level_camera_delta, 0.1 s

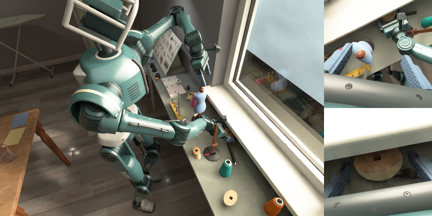R 313 900 662, 75 66 10, 25 -14 -96, 104. L 176 571 766, 32 94 -12, -37 0 -93, 90. Base. Camera 941, -5 71 71, 100 8 0

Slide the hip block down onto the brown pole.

R506504500501499499500 L500500500 B500500500
